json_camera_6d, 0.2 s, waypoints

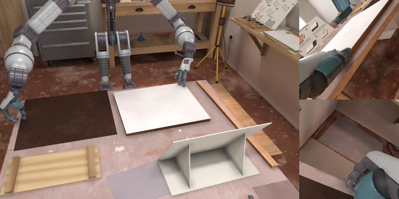R -702 99 1378, 25 77 58, -96 26 7, 28, tips 22 36 152, 29 85 153, 6 84 154. L 246 -124 1815, 5 92 39, 25 -39 89, 35, tips 72 -128 92, 38 -176 119, 6 -189 126. Base. Camera 1678, 2 -82 -57
{"right": {"position": [-0.702, 0.099, 1.378], "rotation": [0.100, 0.579, -0.809, -0.964, 0.259, 0.066], "gripper": 0.028, "thumb": [0.022, 0.036, 0.152], "index": [0.029, 0.085, 0.153], "middle": [0.006, 0.084, 0.154]}, "left": {"position": [0.246, -0.124, 1.815], "rotation": [-0.966, -0.050, 0.253, 0.252, -0.389, 0.886], "gripper": 0.035, "thumb": [0.072, -0.128, 0.092], "index": [0.038, -0.176, 0.119], "middle": [0.006, -0.189, 0.126]}, "base": [0.000, 0.000, 0.000]}

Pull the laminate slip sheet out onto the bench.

{"right": {"position": [-0.705, 0.101, 1.379], "rotation": [0.099, 0.578, -0.810, -0.979, 0.200, 0.022], "gripper": 0.053, "thumb": [0.021, 0.023, 0.153], "index": [0.029, 0.098, 0.154], "middle": [0.005, 0.095, 0.154]}, "left": {"position": [0.246, -0.119, 1.821], "rotation": [-0.962, -0.060, 0.266, 0.265, -0.437, 0.860], "gripper": 0.020, "thumb": [0.073, -0.128, 0.092], "index": [0.039, -0.170, 0.126], "middle": [0.008, -0.185, 0.132]}, "base": [0.000, 0.000, 0.000]}
